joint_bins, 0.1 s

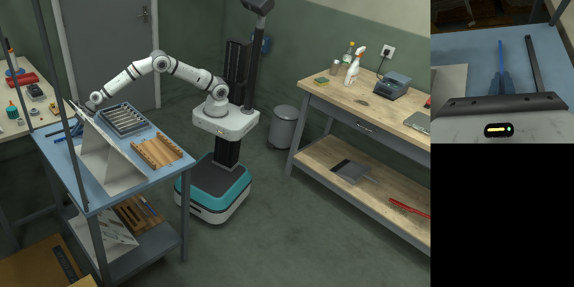R joints 34 54 69 -136 -19 -55, 772 -419 20, 68 -19 -71, -27 -96 0, 7. Torso joints 425. Base. Camera 1565 912 1071, -68 -41 -60, -56 83 7

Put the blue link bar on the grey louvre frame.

128 125 128 123 126 133 0 128 128 128 128
